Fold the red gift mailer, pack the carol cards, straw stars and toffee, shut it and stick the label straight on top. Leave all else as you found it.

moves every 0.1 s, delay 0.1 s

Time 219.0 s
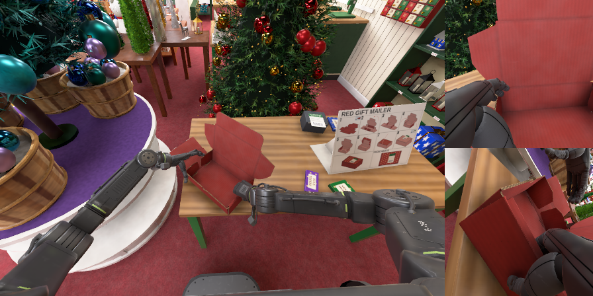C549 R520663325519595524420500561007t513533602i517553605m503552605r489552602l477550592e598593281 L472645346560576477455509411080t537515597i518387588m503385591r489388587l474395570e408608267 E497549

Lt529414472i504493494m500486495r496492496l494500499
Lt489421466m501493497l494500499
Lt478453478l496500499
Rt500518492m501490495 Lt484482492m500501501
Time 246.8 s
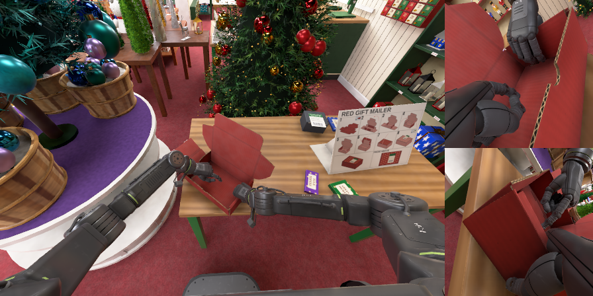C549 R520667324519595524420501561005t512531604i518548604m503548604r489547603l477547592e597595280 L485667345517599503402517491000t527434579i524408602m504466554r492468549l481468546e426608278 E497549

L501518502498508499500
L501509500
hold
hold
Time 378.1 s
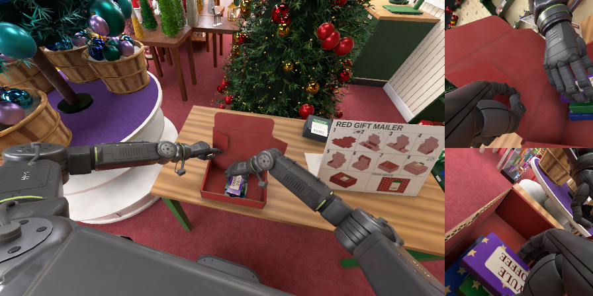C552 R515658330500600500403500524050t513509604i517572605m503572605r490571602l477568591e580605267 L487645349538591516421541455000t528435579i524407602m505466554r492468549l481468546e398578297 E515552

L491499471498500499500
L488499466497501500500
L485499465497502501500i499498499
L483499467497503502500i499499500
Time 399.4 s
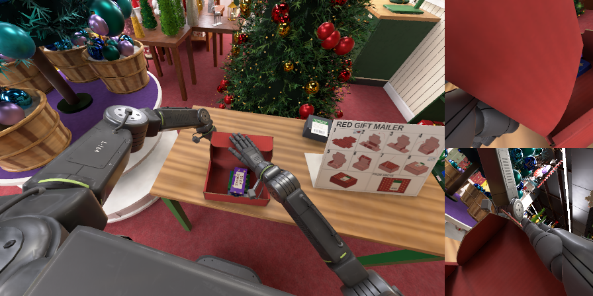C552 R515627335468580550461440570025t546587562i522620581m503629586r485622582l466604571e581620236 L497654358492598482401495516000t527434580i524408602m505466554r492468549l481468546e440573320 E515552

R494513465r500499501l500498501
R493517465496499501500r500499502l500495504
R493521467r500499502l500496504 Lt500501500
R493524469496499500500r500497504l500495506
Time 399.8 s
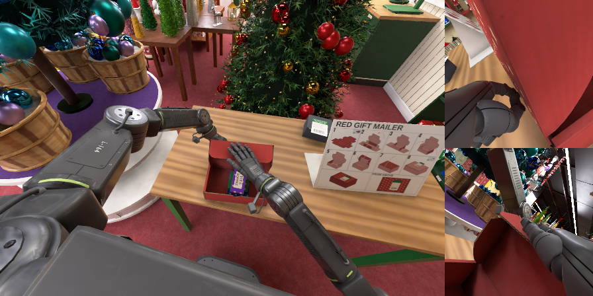C552 R513630324466581548461442571026t546587562i522620581m503631583r485626576l466607565e581622226 L496654358492598482401495516000t528434579i524408602m505466554r492468549l481468546e440573321 E515552

R494527471r500496506l500494508
R494530473495499499500
R494532475494499498500m501496505r500493509l500493509
R495524484r500491511l500492509
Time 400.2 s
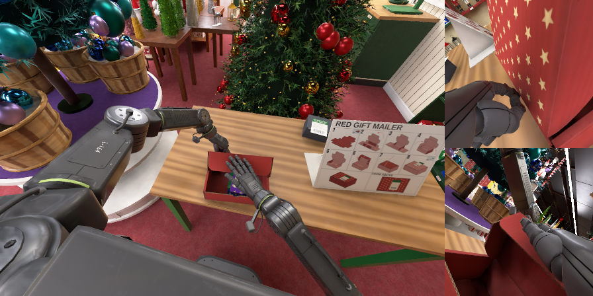C552 R511637314466581548461442571026t546587562i522620581m504631582r485628573l466607566e579623216 L497654358492598482401495516000t527435579i524408602m505466554r492468549l481468546e440573321 E515552

R498503501496499499500m500496505r499491511l499494508
R501478513499500500500m500499501r499492509l499496505
R502460518m500501499r499493508l499498503
R502451517502501501500r499494506l500499501
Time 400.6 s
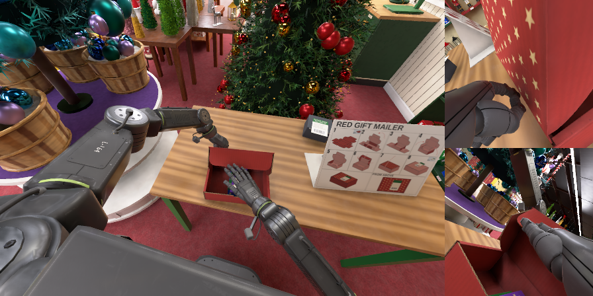C552 R511639313467583545460444573024t546587562i522620581m504627588r486621582l466600574e580622216 L497654358492598482401495516000t527435579i524408602m505466554r492468549l481468546e440573320 E515552

R502446516503501501500
R502453513504500501500r499497503l500499501
R501470508r499499501l500503498
Rr500505495l500504496
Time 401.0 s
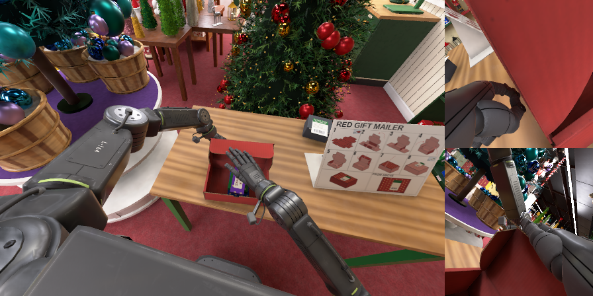C552 R512621319466581548461441571025t546587562i522620581m504629586r485615588l466599575e580622226 L497654358492598482401495516000t527435579i524408602m505466554r492468549l481468546e440573320 E515552

Rr500506494
Rl501500499
R500499498r500502498l501499500
R503498507502500500500l500502498
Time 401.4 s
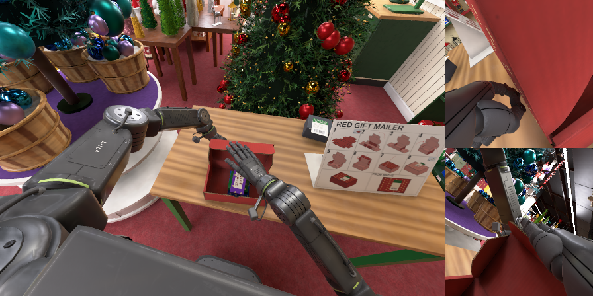C552 R512619319466581549461441570025t546587562i522620581m504629586r485621583l467601574e580622227 L496654358492598482401495516000t527435579i524408602m505466554r492468549l481468546e440573320 E515552

R508494524504498499500
R513492540506497498500
R515494549505496498500l500500499
R513500545502497498500l500500499
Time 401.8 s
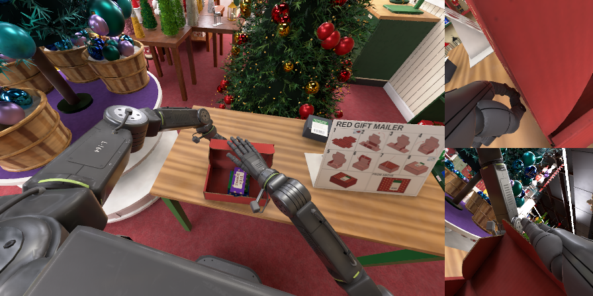C552 R515617329466579551458438567025t546587562i522620581m504629586r485621582l467603572e584618237 L497654358492598482401495516000t527435579i524408602m505466554r492468549l481468546e440573320 E515552

R509510533498498500500
R505518519495499500500
R502523506493500501500
R501523499494500501500
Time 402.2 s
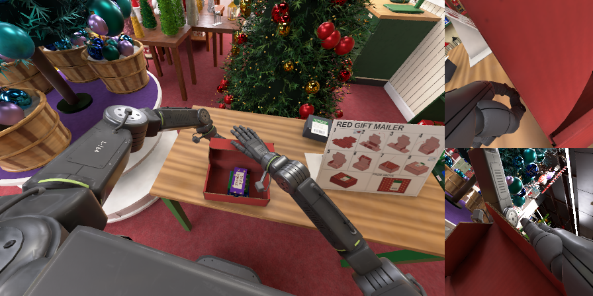C552 R517621339465580548456441567025t547587562i522620581m504629586r485621582l467603571e587615244 L496654357492598482401495516000t527435579i524408602m505466554r492468549l481468546e440573320 E515552

R500521495495500501500
R500516493496500500500
R499511490
R498509486i500499501r500500499l500499501
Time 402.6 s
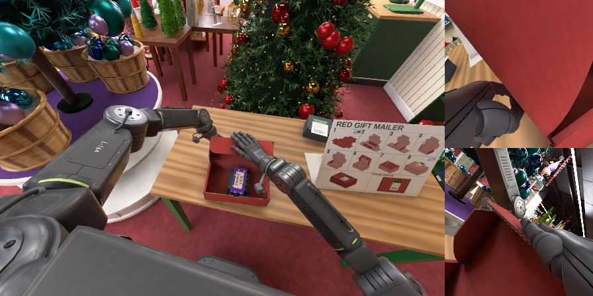C552 R517627338465583544456444570025t547587562i522621580m504629586r485621582l467603571e586615243 L497654358492598482401495516000t527435579i524408602m505466554r492468549l481468546e440573320 E515552

R498509482499499501500i500499501l500499501
R498510479r501500500l500498503
R498511477i500499502
R498513476498498501500
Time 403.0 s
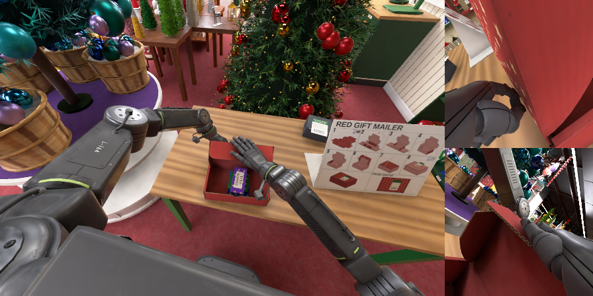C552 R517629332465582544456444570026t547587562i523622579m504629585r485622581l467605569e587617237 L497654358492598482401495516000t527435579i524408602m505466554r492468549l481468546e440573321 E515552

R497515474i500498503r500500501l498498502
R498514477497498501500i499497504l498498503
R498511485i499497504
R499508494r499499501l498497504 Li501500499
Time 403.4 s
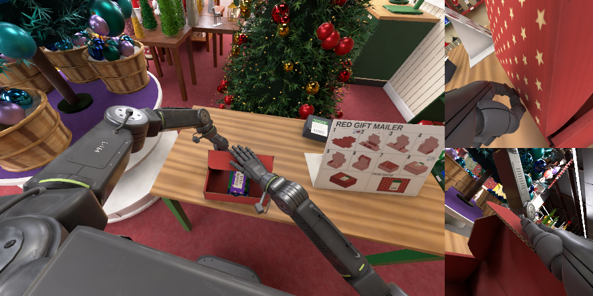C552 R516632324464582544455443569025t547587562i523622580m504629586r486623580l467606569e588618231 L497654358492598482401495516000t527435579i524408602m505466554r492468549l481468546e440573321 E515552

Ri500497503r499499501l498497504
Ri500497503r499499501
Rl498497504
R500509498r499499501
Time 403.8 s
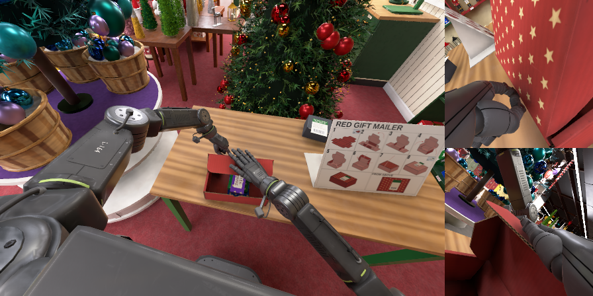C552 R516632323464582544455443569025t547587562i523620582m504629586r485622582l467605569e588618230 L497654358492598482401495516000t527435579i524408601m505466554r492468549l481468546e440573321 E515552

R499515491497500501500r499500500l498496504 Li501499500
R498522484r499499500
R497528479i499498502r499500499
R497531477r499499500l499497503 Li501501501
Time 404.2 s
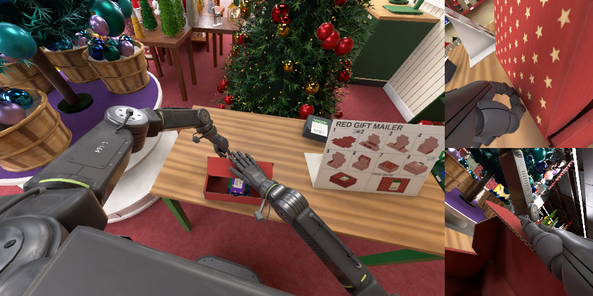C552 R515635320464582544455443569024t547587562i523620582m504629586r485622582l466603572e587619225 L497654358492598482401495516000t527435579i524408602m505466554r492468549l481468546e440573321 E515552

R497530476i499500500r499500498
R497525479i500502498r499501497 Li500501500
R498516486498500500500r499502496 Li499500500
Rr500503495l501500500
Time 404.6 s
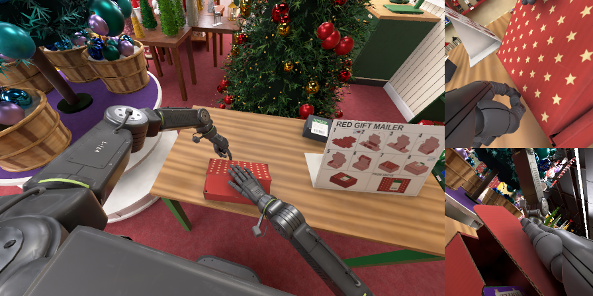C552 R514645312464583543455444570024t547587562i522620582m504629586r485619585l465600574e586620217 L497654358492598482401495516000t527435579i525409602m505466554r492468549l481468546e440573321 E515552

Rr500504493l501501499
Rr500504492
Rr500504492
R500495502r500501498l500501499
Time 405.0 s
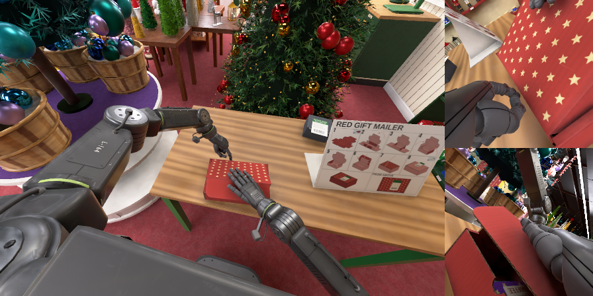C552 R514646311464583542455445570025t547587562i522620582m504629586r485623580l466601573e585620217 L497654358492598482401495516000t527435579i524408602m505466554r492468549l481468546e440573320 E515552

R500486507r501498503
R501476512r500498503l501501499
R501469514501500501500r500498503l501501499
R501464515502501501500
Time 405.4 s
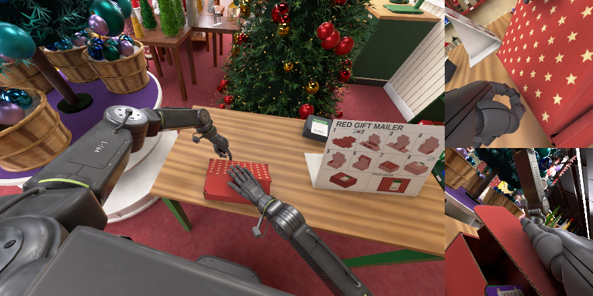C552 R515641314464583542455445571025t547587562i522620582m504629586r485622580l467603572e586619221 L496654358492598482401495516000t527435579i524408602m505466554r492468549l481468546e440573320 E515552

R501461515503501500500l500501499
R501457514504501500500
R501454511504500500500
R501460506
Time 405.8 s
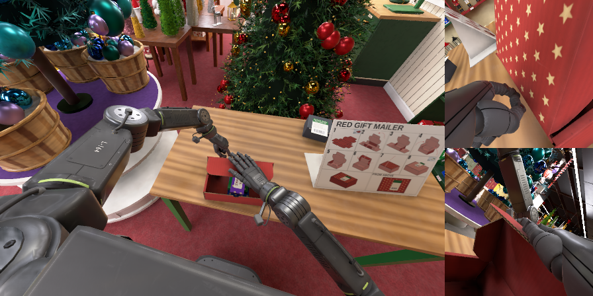C552 R515629319464582544456443569025t547587562i522620582m504629586r485622582l467604571e586619225 L496654358492598482401495516000t527435579i524408602m505466554r492468549l481468546e440573320 E515552

R500474502
R500488500501500501500
hold
hold
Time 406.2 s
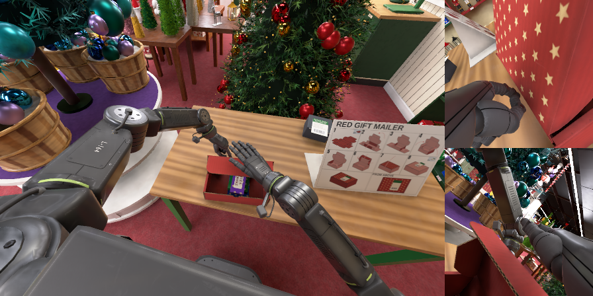C552 R515619320464581546456441568025t547587562i522620582m504629586r485622582l467604571e587618229 L496654358492598482401495516000t527435579i524408602m505466554r492468549l481468546e440573320 E515552

hold
R501499505492499501500
R503498511484497503500
R504496515479497504500
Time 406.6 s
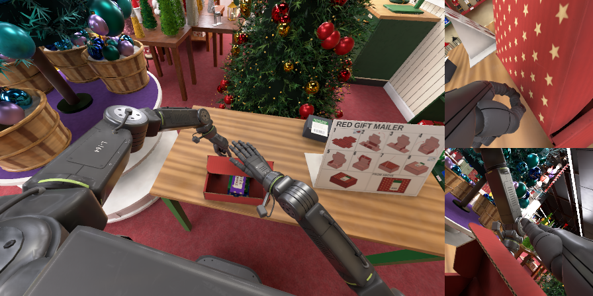C552 R515619322463582543456444570025t547587562i522620582m504629586r485622582l467604571e588617234 L496654358492598482401495516000t527435579i524408602m505466554r492468549l481468546e440573320 E515552

R504495515477498504500
R504493513476499503500
R503491511476499502500
R504490509476500501500
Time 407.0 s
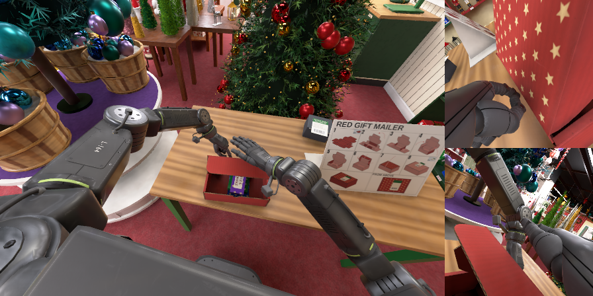C552 R516618325458588521456460581025t547587562i522620582m504629586r485622582l467604571e590613243 L496654358492598482401495516000t527435579i524408602m505466554r492468549l481468546e440573320 E515552

R503489508477501500500
R503487506477502499500
R502486505477503498500e502474535
R502485504476504498500e509465536
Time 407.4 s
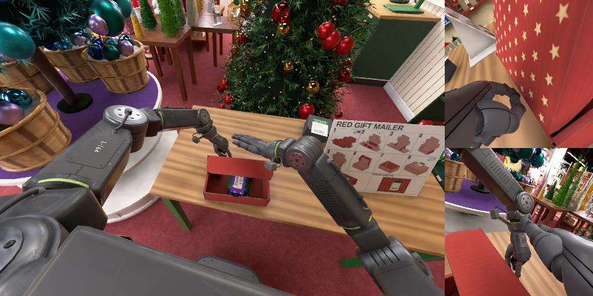C552 R517614328458590492457488590025t547587562i522620582m504629586r485622582l467604571e589606258 L496654358492598482401495516000t527435579i524408602m505466554r492468549l481468546e439573320 E515552

R503485503478504497500e512461534
R503488502484503498500e508472523
R502493500e504485512
hold
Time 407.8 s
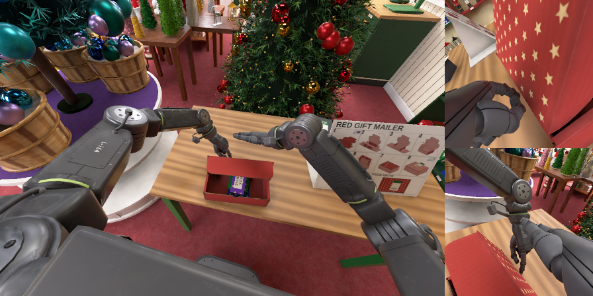C552 R518610329459587473461511592025t547587562i522620582m504629586r485622582l467604571e592596266 L496654357492598482401495516000t527435579i524408602m505466554r492468549l481468546e440573320 E515552

hold
hold
hold
Rt509493504i500496504m500498502
Rt519472517i498487513m499490509r501495505l500498502
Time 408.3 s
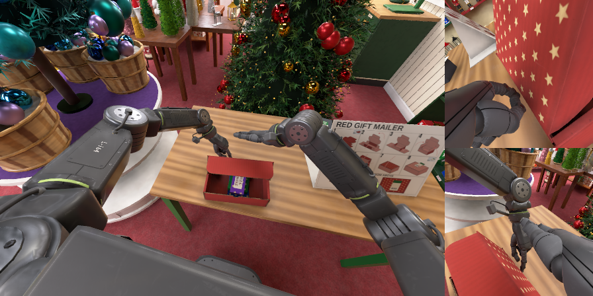C552 R518610328459587472461512592025t547587563i522620582m504629586r485622582l467604571e592596267 L496654357492598482401495516000t527435579i524408602m505466554r492468549l481468546e440573320 E515552

Rt512448532i496477519m499476516r502488511l502497504
Rt483429537i496476517m499471516r504479516l505492509
Rt451428525i498481511m500473510r503480513l508486513
Rt454451510r502485508l507490509
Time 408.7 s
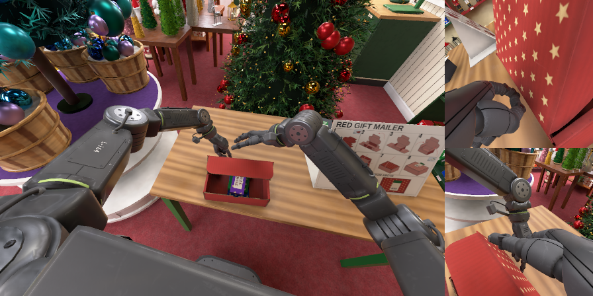C552 R518610328459587472461511592060t553526600i518596601m503601603r488605596l470598578e592596267 L496654357492598482401495516000t527435579i524408602m505466554r492468549l481468546e440573320 E515552

Rt472475499m500492501r501488504l504495504
Rt489491498l502497502
R500500499
R499504500495500497500r500499501e499492508
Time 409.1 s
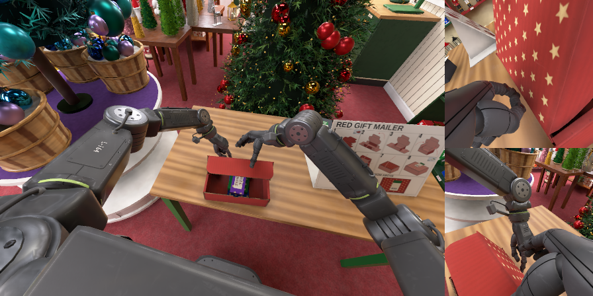C552 R518610328459587472461511592081t515491604i518589604m503590606r489591601l476589585e592596266 L496654357492598482401495516000t527435579i524408602m505466554r492468549l481468546e440573320 E515552

R499509500490500493500e499484515
R499512501487499491500e497477521
R499514501487499490500e496476521
R500516500490500493500e499481515
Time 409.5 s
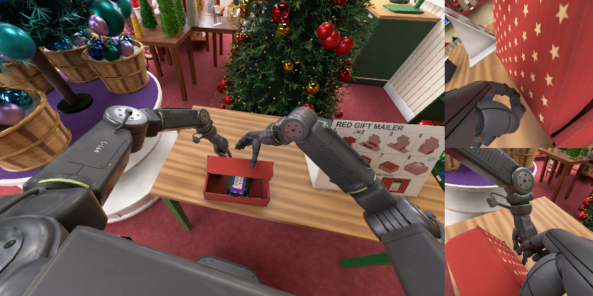C552 R518613329466586462462524589081t513490603i518589604m503590606r489590602l477588586e592590272 L496654357492598482401495516000t527435579i524408602m505466554r492468549l481468546e440573320 E515552

R500519498e503487507
R501523492e507494499
R501524486e511497493
R500521483504500500500e512502489
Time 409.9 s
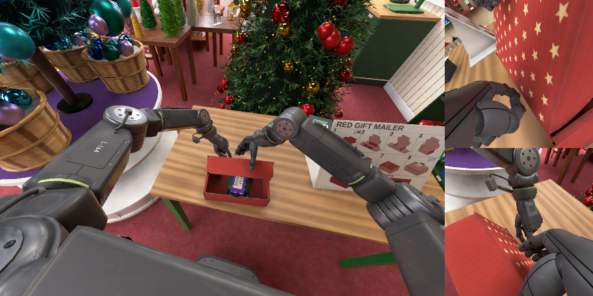C552 R518619328470585456464532587081t513490603i518589604m503590606r489590602l477588586e593586273 L496654357492598482401495516000t527435579i524408602m505466554r492468549l481468546e440573320 E515552

R499516484508500500500e512505487
R498513485512500499500
R499512486513500499500
R499512486513500499500
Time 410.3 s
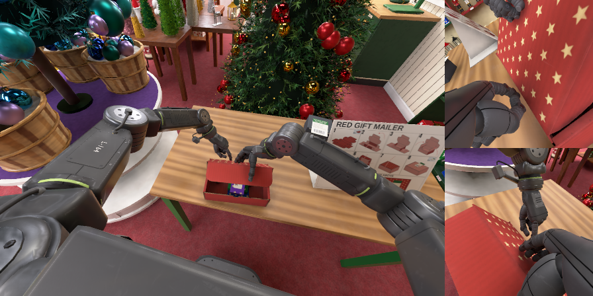C552 R518626323471589465464524590081t514489603i518589604m503590605r489590602l477588586e598588268 L496654357492598482401495516000t527435579i524408602m505466554r492468549l481468546e440573320 E515552

R499512487513500499500t498501500e505515482
R498512487513500499500e503516481
R498512488512499499500
R499509491508499499500m500500499
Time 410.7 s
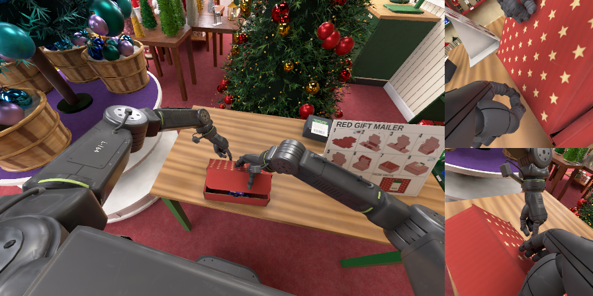C552 R517630319472594479464510593081t513489603i518589604m503590605r489590602l477588586e600593262 L496654358492598482401495516000t527435579i524408602m505466554r492468549l481468546e440573320 E515552

hold
Rt499501500m501500500
hold
Rt499502500
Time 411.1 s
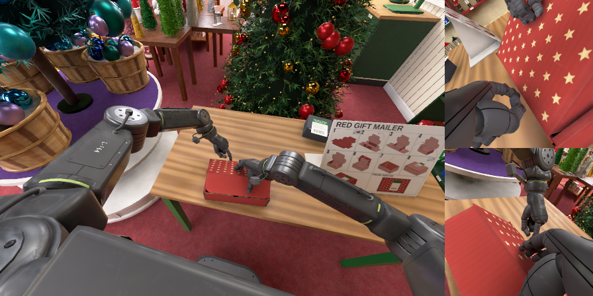C552 R517632318473595484464506593081t513489603i518589604m503590605r489590602l477588586e600594260 L496654358492598482401495516000t527435579i524408602m505466554r492468549l481468546e440573320 E515552

Rm500499500
Rt499503500i499500500
hold
Rt499503500
Rt499503501i500499500m500498501
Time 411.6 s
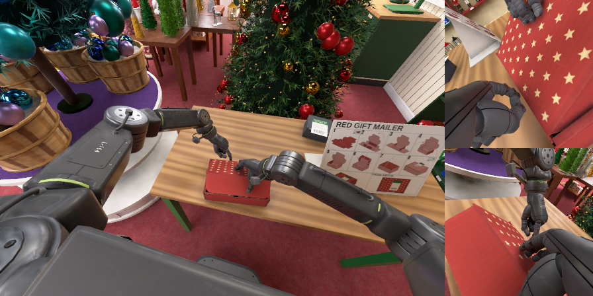C552 R517632318473595484464506593081t513492603i517590604m503590605r489590602l477588586e600594260 L496654358492598482401495516000t527435579i524408602m505466554r492468549l481468546e440573320 E515552

hold
Ri500499500
hold
Rt500501500
Rt500501500
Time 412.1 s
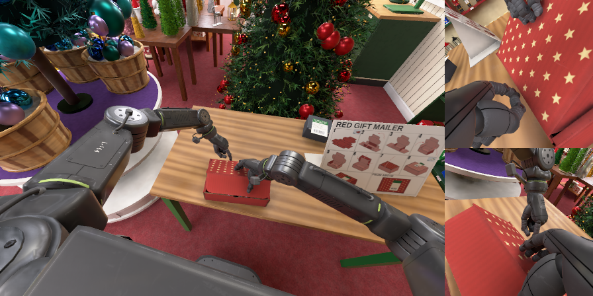C552 R517632318473595484464506593081t513492603i517589604m503590605r489590602l477588586e600594260 L496654358492598482401495516000t527435579i524408602m505466554r492468549l481468546e440573320 E515552

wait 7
Rt500501500m500498500
hold
hold
hold
R501505498506500502500t500509503i500493502m500496501r500497500l500498501
R502510497512500504500t500511502i500487501m500491500r500492500l500494503
R502510497514500506500t500509501i500489501m500498500r500489500l500492504
R501508498513499507500t499509501i500496501m500500501r500495500l500496502
